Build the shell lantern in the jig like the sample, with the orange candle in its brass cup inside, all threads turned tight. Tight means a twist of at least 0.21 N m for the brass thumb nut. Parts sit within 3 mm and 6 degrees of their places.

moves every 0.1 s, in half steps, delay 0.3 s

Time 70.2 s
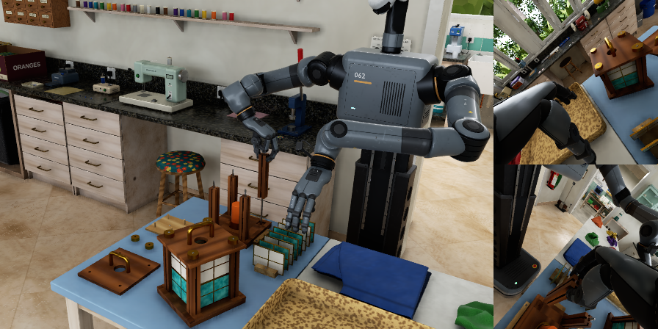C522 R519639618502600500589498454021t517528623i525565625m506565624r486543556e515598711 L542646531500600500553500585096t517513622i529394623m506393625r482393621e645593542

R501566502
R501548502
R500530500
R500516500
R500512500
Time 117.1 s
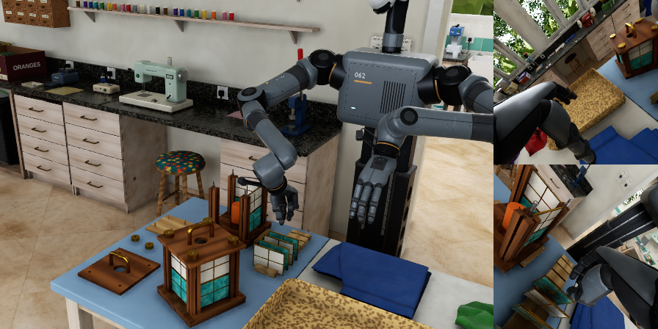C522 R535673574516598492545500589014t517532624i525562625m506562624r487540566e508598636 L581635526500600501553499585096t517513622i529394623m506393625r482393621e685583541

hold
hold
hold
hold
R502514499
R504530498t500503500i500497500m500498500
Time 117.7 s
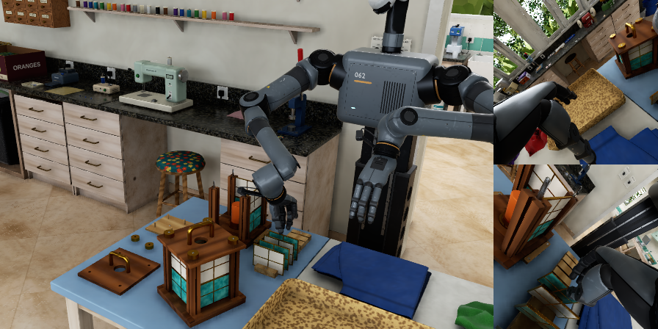C522 R535679574516598492545500589014t517532624i525562625m506562624r487540566e510601636 L581635526500600501553499585096t517513622i529394623m506393625r482393621e685583541

R502530499t500505500i500495500m500496500
R500522500t500505500i500495500m500496500
R500512500t500505500i499494500m500495500
Rt500505500i499494500m500495500
Rt500505500i499494500m500495500
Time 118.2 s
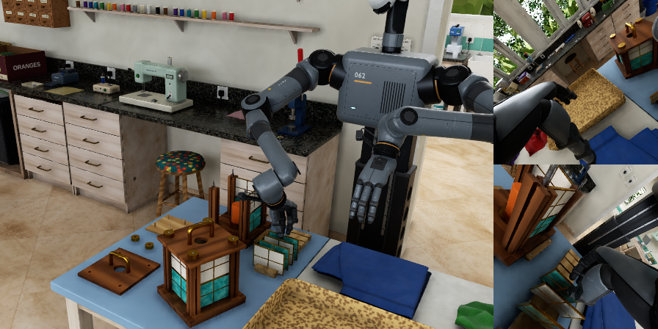C522 R535684573516598492545500589010t517534624i525560625m506560624r487540566e511603635 L581635526500600501553499585096t517513622i529394623m506393625r482393621e685583541

Rt500500499i500499499m500495500
R500502500t501509497i500494498m500497499
R500502500t503525489i499487494m500491494r500500498
Rt505538480i498480491m500486490r500500497
Rt506539478i498479490m500484490
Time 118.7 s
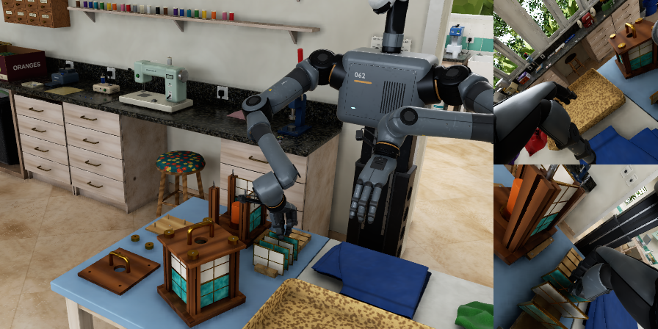C522 R535685573516598492545500589001t517537624i524554626m506554625r487540566e512604634 L581635526500600501553499585096t517513622i529394623m506393625r482393621e685583541

R500498500i498478489m500484490r500500497
R500484500r500500497
R500468500500502500500
R500448500500510500500r500500497
R500430500500520500500e472468521
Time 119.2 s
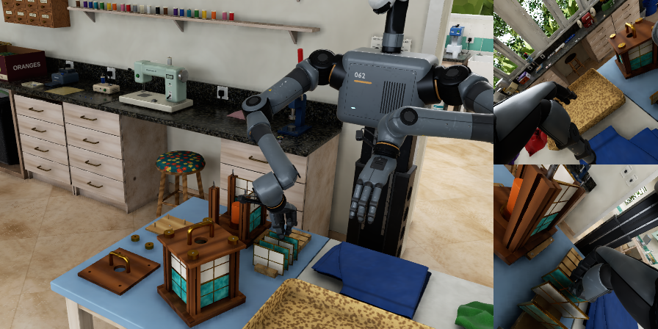C522 R535685574516598492545500589000t516540623i524554625m506553624r487540563e512604634 L581635526500600501553499585096t517513622i529394623m506393625r482393621e685583541

R501412502502530499500e468460530
R501398502501538497500r500501498e466460537
R501396502501540497500e469460538
R499396503501540497500
R493398508501542497500t507537479r500501498
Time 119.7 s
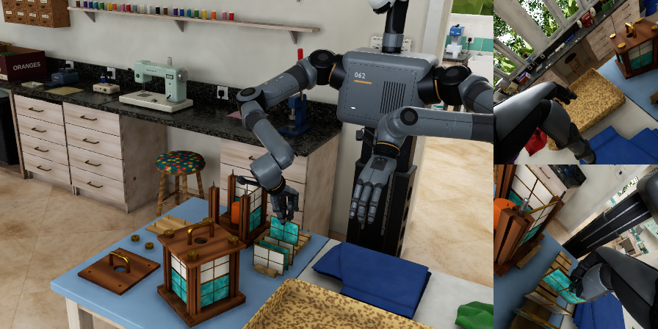C522 R535669573514598490558500582000t516540623i524554625m506553624r487541559e506597639 L581635526500600501553499585096t517513622i529394623m506393625r482393621e685582541

R481404517503546497500
R462424537503550497500
R442446557501552497500
R430472569501548497500e490446608
R426490573501544497500e501444603
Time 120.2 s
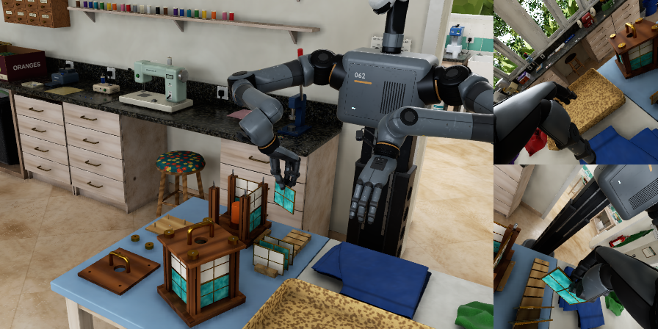C522 R533641575510598485585499552000t516540623i524554625m506553624r487542557e498586653 L581635526500600501553499585096t517513622i529394623m506393625r482393621e685583541

R425498572501542497500e511446596
R427502571501540497500e519444590
R427500571499540498500e525438579
R426500573501542497500e530430566
R424500574502542499500
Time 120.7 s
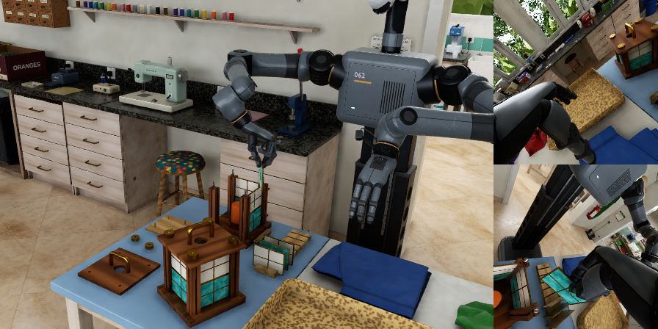C522 R514633594505598483600497509000t516540623i524554625m506553624r486542556e497571682 L581635527500600501553499585096t517513622i529394623m506393625r482393621e685583541

R427500571500540500500
R437504559499532498500
R450506545500526500500
R472510526502514499500
R492514510502504499500
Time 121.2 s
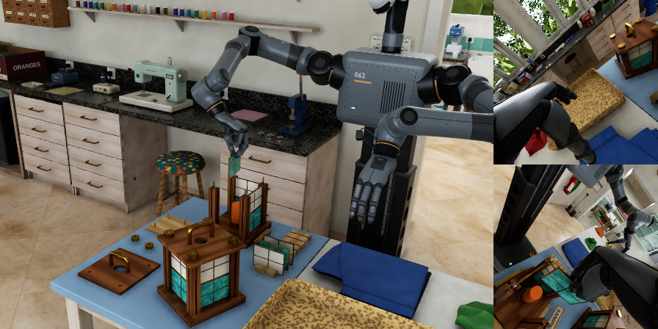C522 R494633613499598482595495470000t516540623i524554625m506553624r486542556e505553698 L581635526500600501553499585096t517513622i529394623m506393625r482393621e685582541

hold
hold
hold
hold
hold
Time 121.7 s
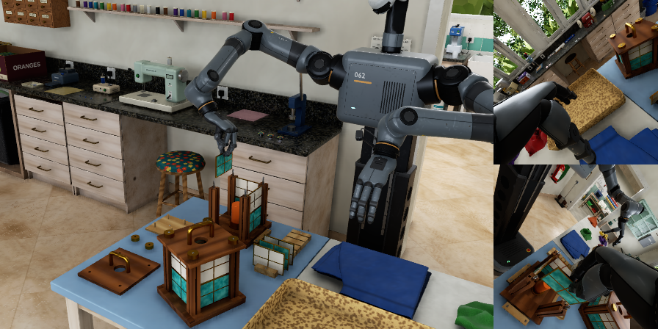C522 R487636620498598482591495458000t516540623i524554625m506553624r486542556e507550700 L581635526500600501553499585096t517513622i529394623m506393625r482393621e685582541

R502508499502502499500
R501518497504504500500
R500524500
R500526500
R500522500
R500514500t508537479i498477488r500501500
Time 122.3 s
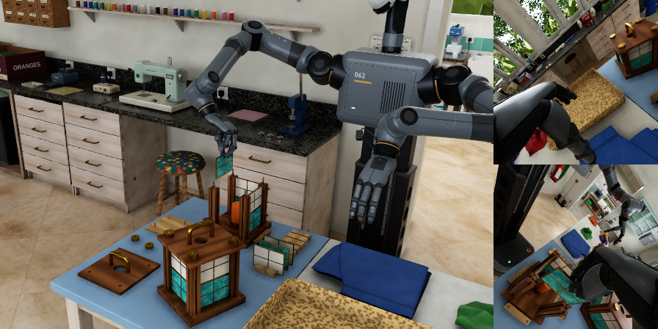C522 R487638620498599484590495457000t516540623i524554625m506553624r486542556e507551700 L581635526500600501553499585096t517513622i529394623m506393625r482393621e685582541

hold
hold
hold
hold
R500500500
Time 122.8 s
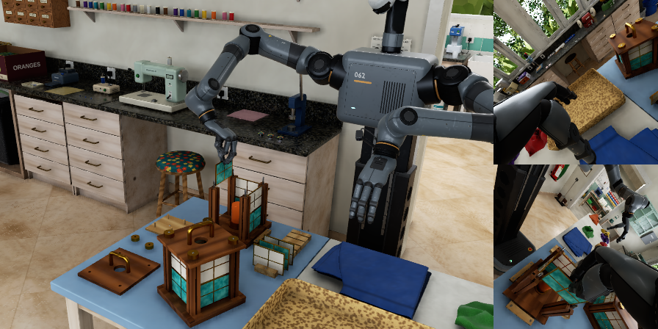C522 R487643620497599485590496457000t517540623i524554625m506553624r486543556e505553699 L581635526500600501553499585096t517513622i529394623m506393625r482393621e685582541

R500504500
R501508502
R501510502
R500512500
R500510500
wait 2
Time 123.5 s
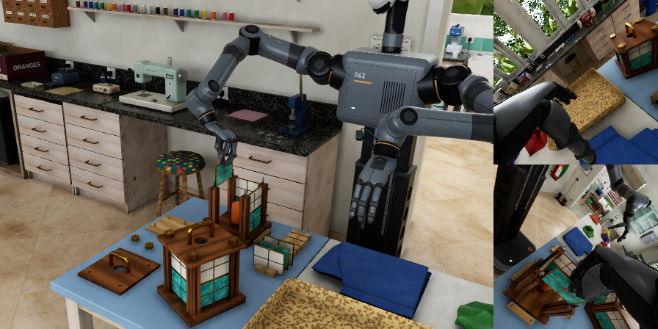C522 R487645620497599485590496457000t517540623i524554625m506553624r486543556e505554699 L581635526500600501553499585096t517513622i529394623m506393625r482393621e685582541

R502516499
R502536499
R500560500
R500578500
R500586500
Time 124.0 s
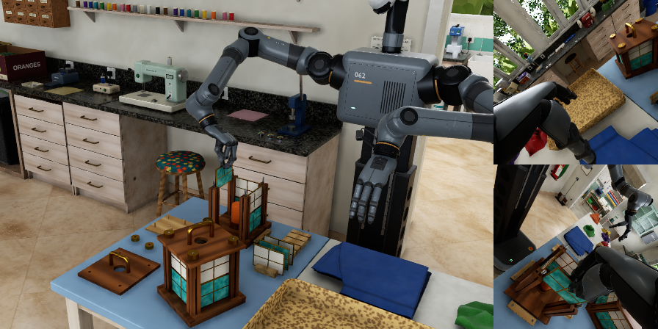C522 R487648620497599485590496456000t517540623i524554625m506553624r486543556e505556699 L581635526500600501553499585096t517513622i529394623m506393625r482393621e685582541

R501586502500500500500
R501580502
R501570502
R500550500e496532486
R502532499e497518488
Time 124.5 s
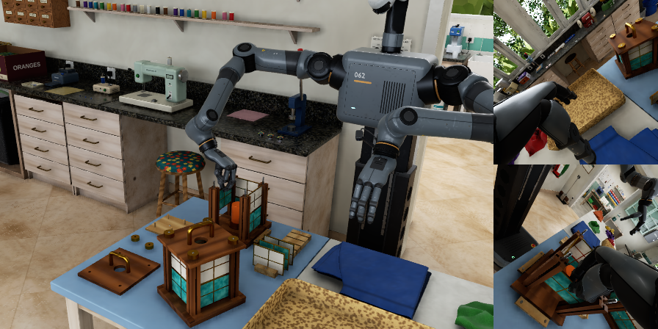C522 R487670620498599485590495457000t517540623i524554625m506553624r486543556e501570696 L581635526500600501553499585096t517513622i529394623m506393625r482393621e685582541

R502518499
R501512502
R500506500
R500502500
hold
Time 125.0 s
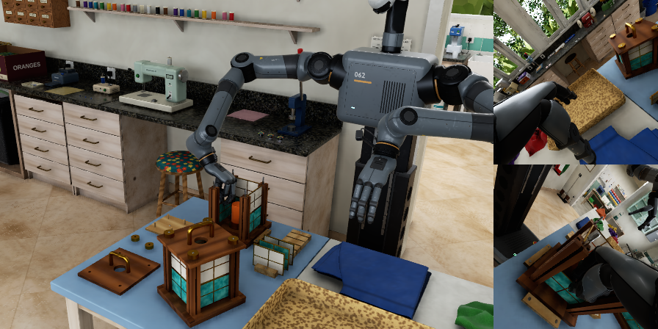C522 R487681620498599485590495456000t517540623i524554625m506553624r486543556e500578693 L581635526500600501553499585096t517513622i529394623m506393625r482393621e685582541

hold
Rt504520492i499488495m500492496
R500498500t499500500i500499500m500499500
Rt500499500i500501500m500501500
Rt500499500i500502500m500502500
Rt500499499i500502499m500502499
Rt500498499i500502499m500503499
Rt500494500i501507500m500506500r500498504
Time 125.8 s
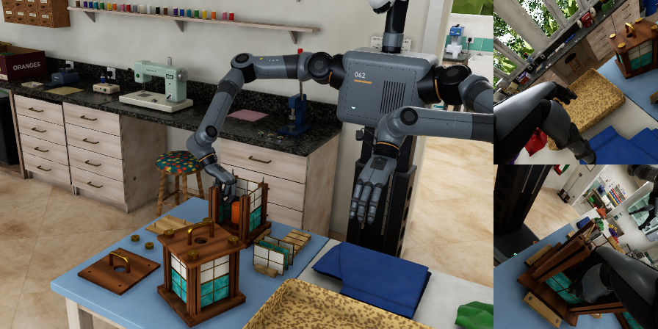C522 R487681620498599485590495456000t516538624i524555625m506554624r486543556e500579693 L581635526500600501553499585096t517513622i529394623m506393625r482393621e685582541

Ri501506500m500506501r500497506
R500488500m500504501r500498507
R500472500t500499500i500501500r500499506
R500448500r500500505
R503424501
